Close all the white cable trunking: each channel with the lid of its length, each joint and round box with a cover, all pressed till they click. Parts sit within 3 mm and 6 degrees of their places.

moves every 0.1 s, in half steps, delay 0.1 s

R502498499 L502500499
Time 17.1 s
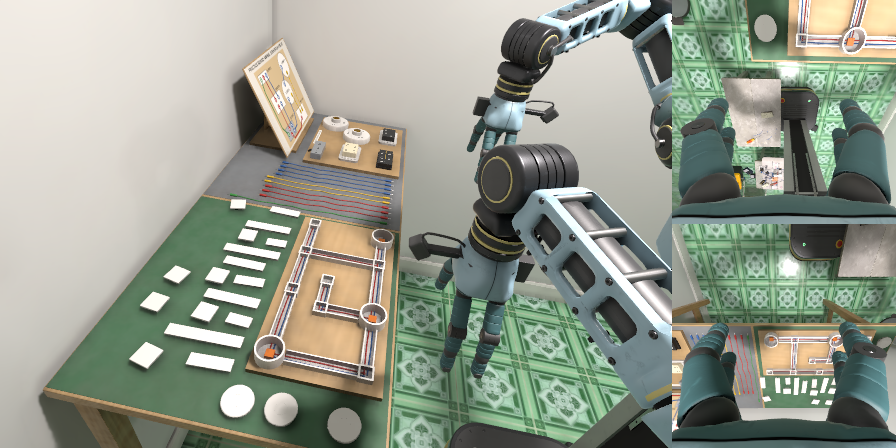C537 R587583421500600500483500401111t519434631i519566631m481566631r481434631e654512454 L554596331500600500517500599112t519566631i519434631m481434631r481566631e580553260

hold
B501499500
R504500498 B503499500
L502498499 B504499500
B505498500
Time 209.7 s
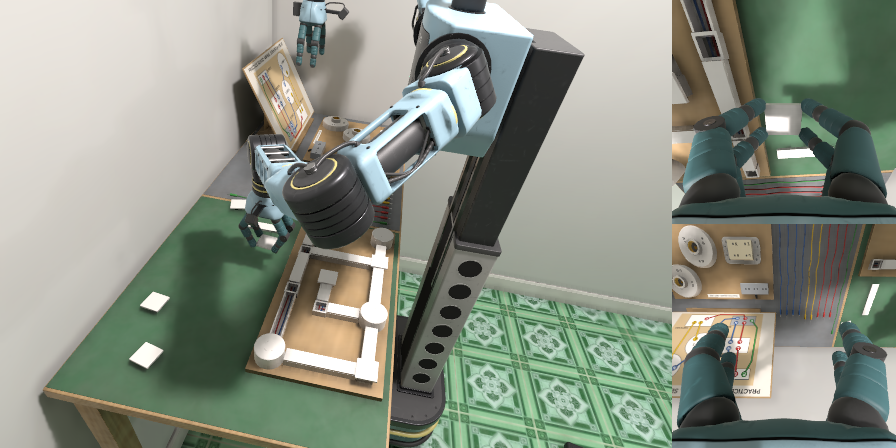C537 R495571532500600500484500401111t519434631i519566631m481566631r481434631e562500566 L482642418499600500403499526035t519525631i519474631m481474631r481525631e509566350

L593508529499490498500
L566514521500492500500
L544518514500494500500
L524516507
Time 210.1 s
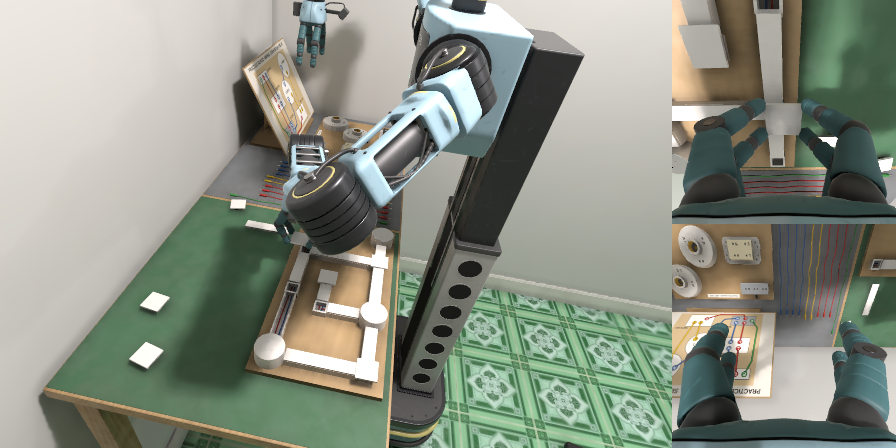C537 R495571532500600500484500401111t519434631i519566631m481566631r481434631e562500566 L499643424499600500402499520035t519525631i519474631m481474631r481525631e509569351

hold
hold
hold
L500504500
L501508502
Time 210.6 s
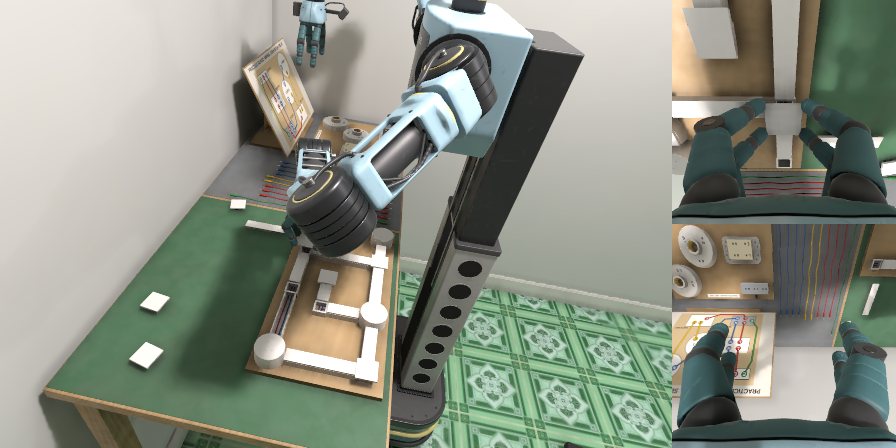C537 R495571532500600500484500401111t519434631i519566631m481566631r481434631e562500566 L502645425500600500402500518035t519525631i519474631m481474631r481525631e510571352

L501516502
L501520502
L502520499
L502518499
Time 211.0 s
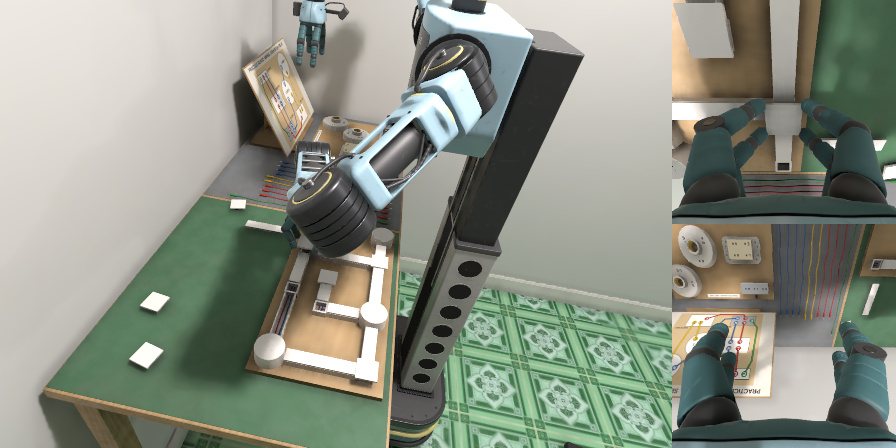C537 R495571532500600500484500401111t519434631i519566631m481566631r481434631e562500566 L502648425500600500402500518035t519525631i519474631m481474631r481525631e510572352

L502516499
L502516499
hold
hold
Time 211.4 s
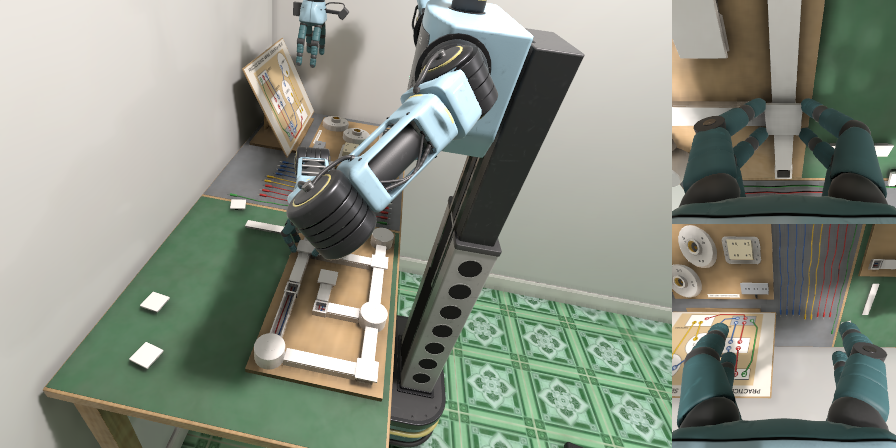C537 R495571532500600500484500401111t519434631i519566631m481566631r481434631e562500566 L502651425500600500402500518035t519525631i519474631m481474631r481525631e510573353

L502504499
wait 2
Lt500496499i500507498m500507498r500493498
L502502499t500499500i500499500m500499500r500499500
L502500499t500502500i500498500m500498500r500502500
L502496499t500504500i500496500m500496500r500504500
L502484499
L502472499t500496500i500499500m500499500r500496500
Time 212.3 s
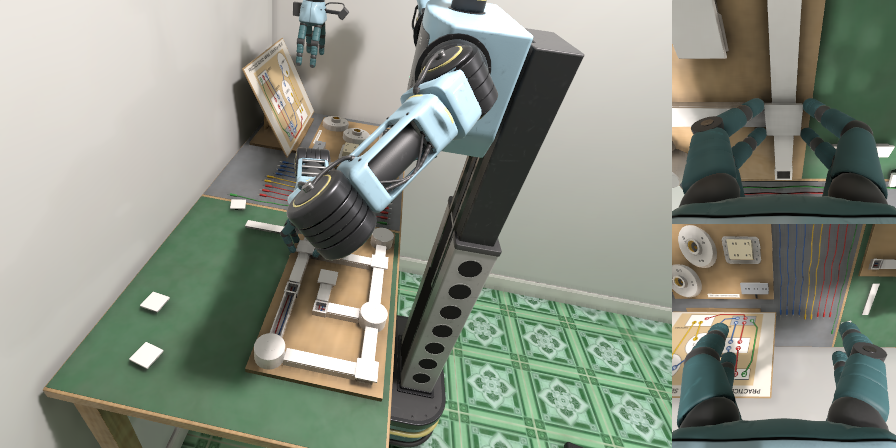C537 R495571532500600500484500401111t519434631i519566631m481566631r481434631e562500566 L502651425500600500402500518041t519528631i519471631m481471631r481528631e510573353

L502472499t500491500r500490500
Lt500498500i500505500m500505500r500495500
Lt500497500i500504500m500504500r500497500
L502500499t499500500i500502500m500501500r500499500
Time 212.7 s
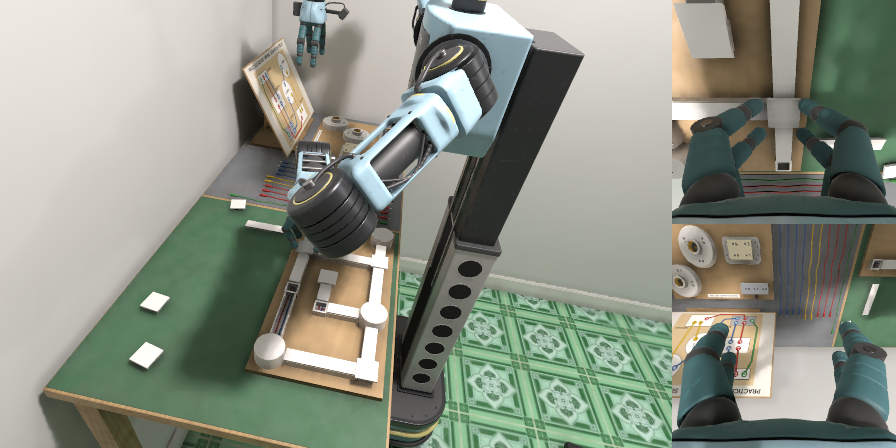C537 R495571532500600500484500401111t519434631i519566631m481566631r481434631e562500566 L502647425500600500402500518035t519523631i519472631m481472631r481522631e510572352

L502502499t500495499i500505499m500505499r500493498
Lt500497500i500504500m500504500r500497500
L503504501
L503506501t500499501i500503501m500503501
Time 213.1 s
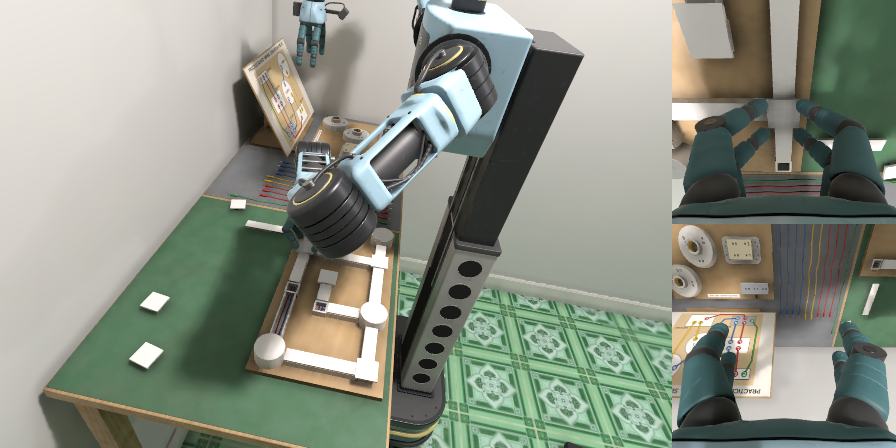C537 R495571532500600500484500401111t519434631i519566631m481566631r481434631e562500566 L502647425500600500402500518027t519520630i519476630m481477630r481519630e510572352

L502512499i500503501m500504501
L502518499i500501500m500501500r500499500
L502520499t500495498i500507498m500507498r500492498
L504524498t500492497i500512496m500512496r500487496
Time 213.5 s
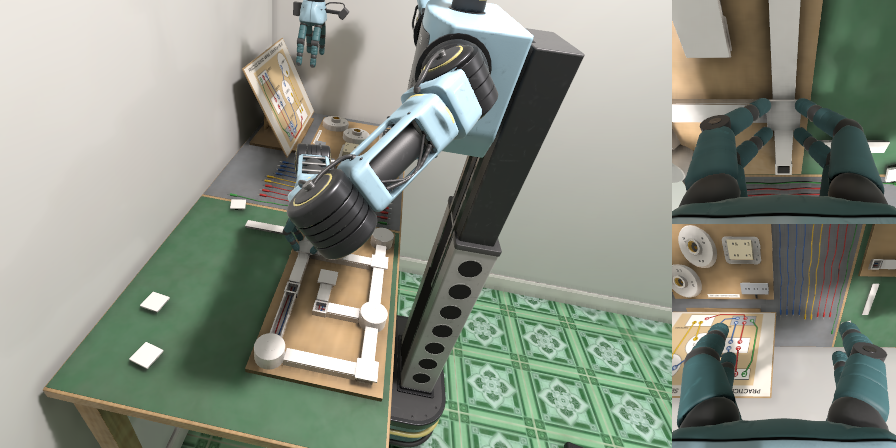C537 R495571532500600500484500401111t519434631i519566631m481566631r481434631e562500566 L502649425499600500402500518024t519519631i519479631m481479631r481519631e510572353

L504524498t500491497i500513496r500487496
L504522498t500491497i500513496m500512496r500485495
Lm500513496
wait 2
L502498499499504498500t500493498i500511497m500511497r500487496
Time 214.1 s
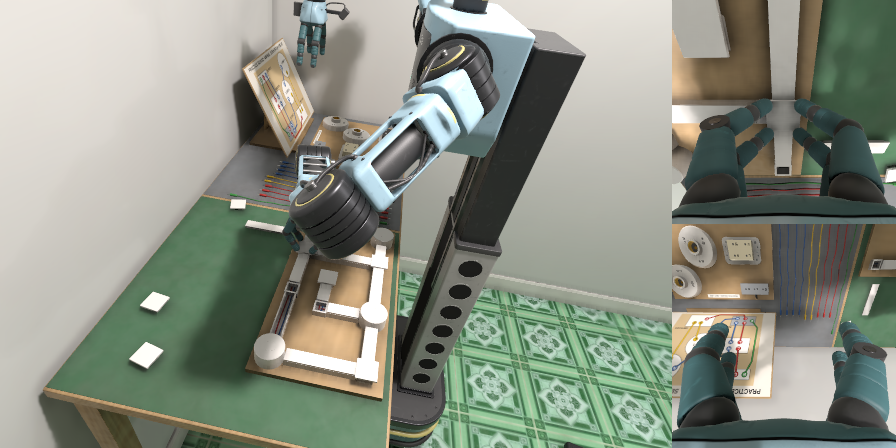C537 R495571532500600500484500401111t519434631i519566631m481566631r481434631e562500566 L502649425499600500402499518022t519518630i519480630m481481630r481518630e510573353

L500476500501508497500t500501500i500502499m500501499r500498499
L491460509501520497500t500511501i500491501m500491501r500510501
L479452520500530500500t500515501i500487501m500487501r500514501
L467468536500540500500
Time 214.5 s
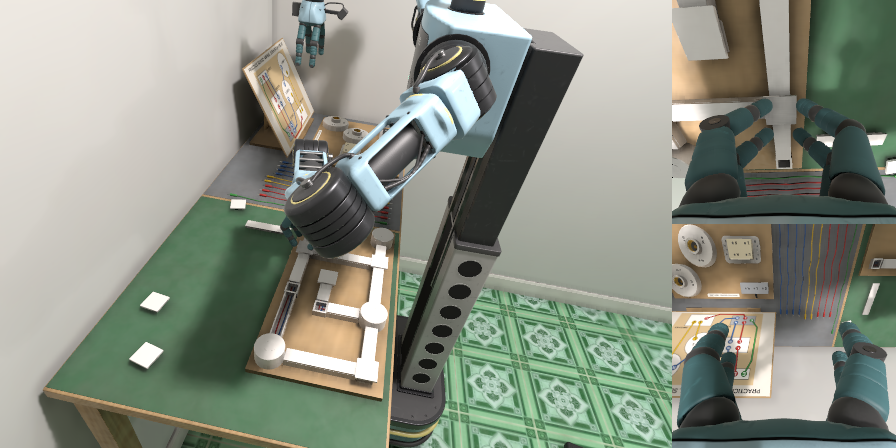C537 R495571532500600500484500401111t519434631i519566631m481566631r481434631e562500566 L500645426500600500403500525029t519523631i519478630m481478630r481521630e509572352

L453482547500542500500
L442492557500544500500i500497500
L437496560501542502500m500498500
L435498561501542502500e459494566
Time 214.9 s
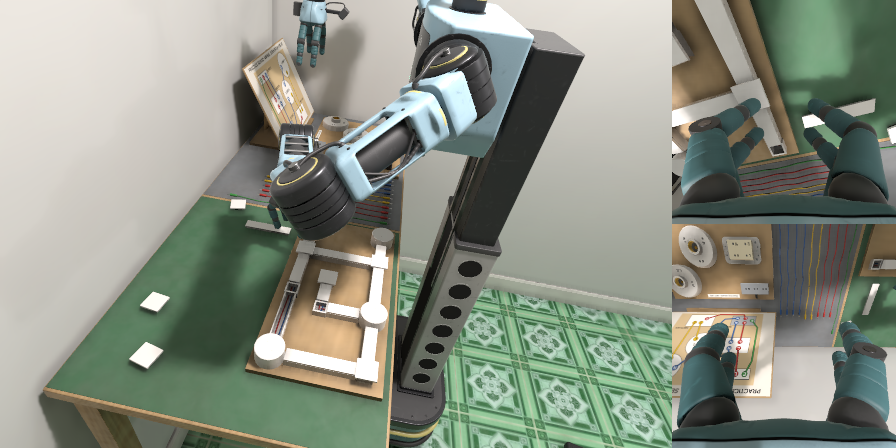C537 R495571532500600500484500401111t519434631i519566631m481566631r481434631e562500566 L492642435501600500413501549048t519532631i519468631m481468631r481532631e503571359

L436498562501542502500
L436498562501544502500
L436498562501544502500
L435498561501542502500
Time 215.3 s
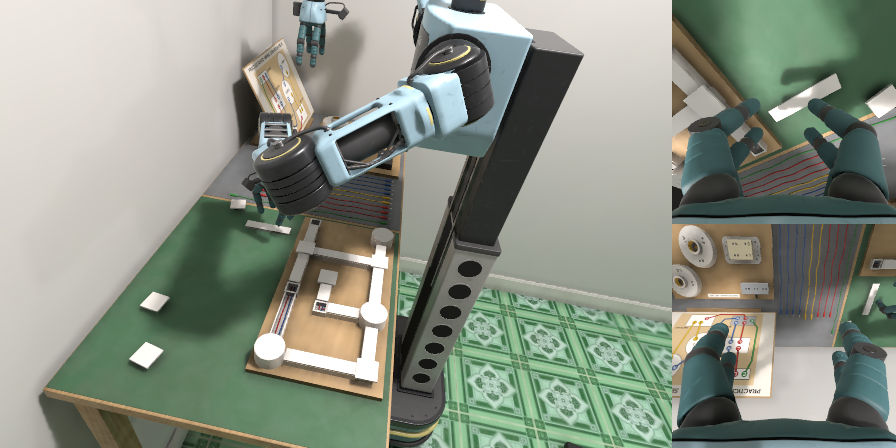C537 R495571532500600500484500401111t519434631i519566631m481566631r481434631e562500566 L480642446501600499429501570049t519532631i519468631m481468631r481532631e496570371

L435498561501542502500
L435500561503542501500
L436500562503544501500
L436498562501544502500
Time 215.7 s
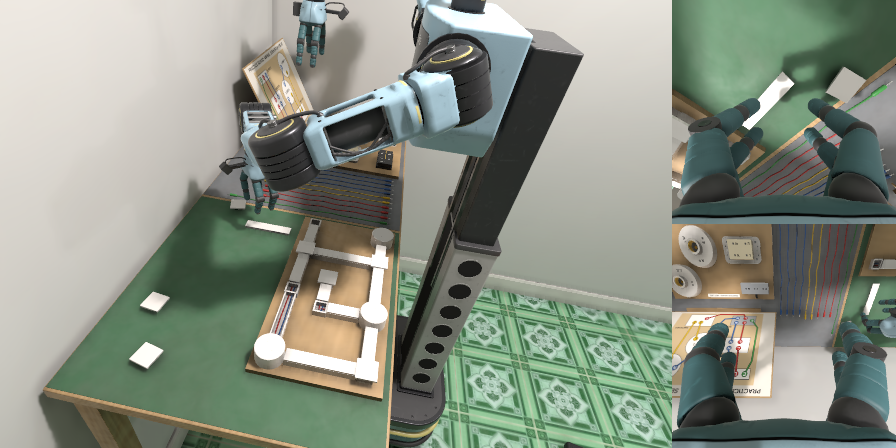C537 R495571532500600500484500401111t519434631i519566631m481566631r481434631e562500566 L468642457501600499450501586049t519532631i519468631m481468631r481532631e492569385

L437498560502542504500
L443502554502542504500
L453510544502542504500
L466520530502536504500
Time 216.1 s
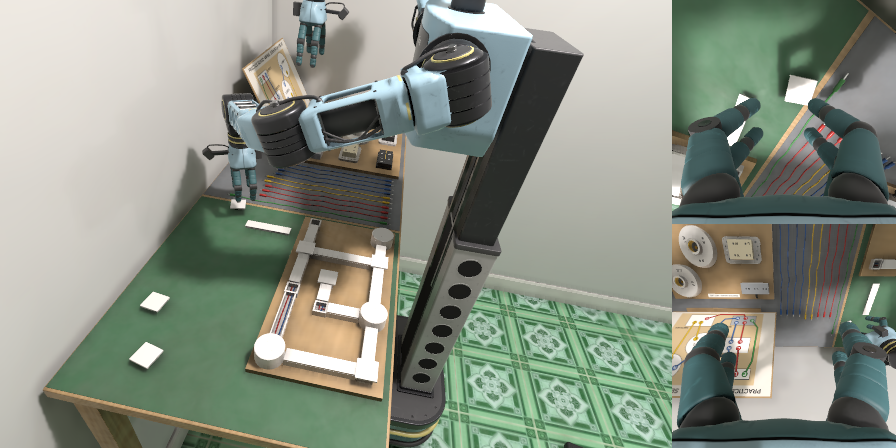C537 R495571532500600500484500401111t519434631i519566631m481566631r481434631e562500566 L457642467501600499474501597049t519532631i519468631m481468631r481532631e491568400

L478524519502526504500
L490520508501516502500
hold
L501504497501502502500
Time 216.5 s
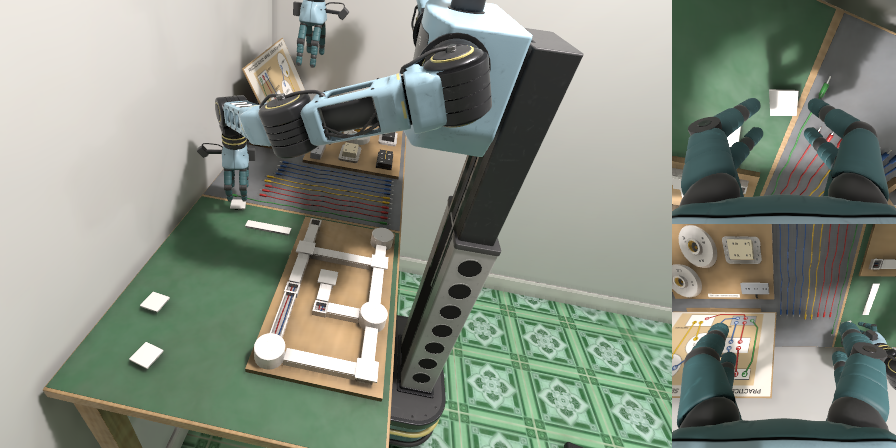C537 R495571532500600500484500401111t519434631i519566631m481566631r481434631e562500566 L453646471501600500489501599049t519532631i519468631m481468631r481532631e492568409

L501500497
hold
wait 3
L503500496
hold
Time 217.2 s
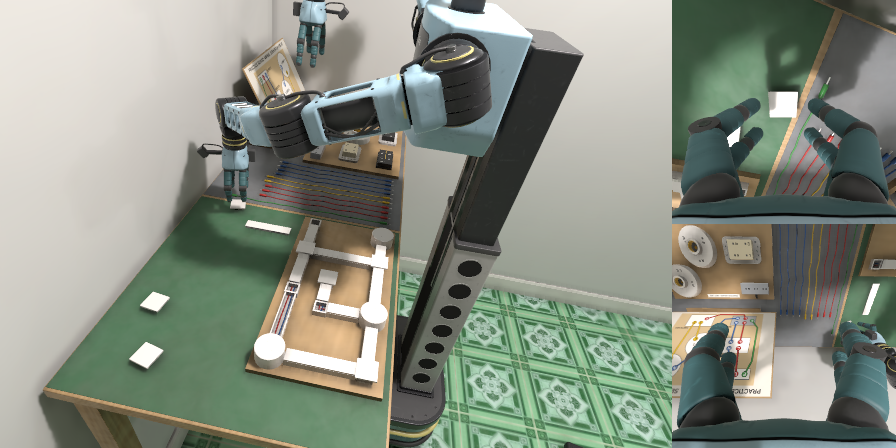C537 R495571532500600500484500401111t519434631i519566631m481566631r481434631e562500566 L453646471500600500490500599049t519532631i519468631m481468631r481532631e492568409

hold
L503516496
L502532495
L502542495
L503540496
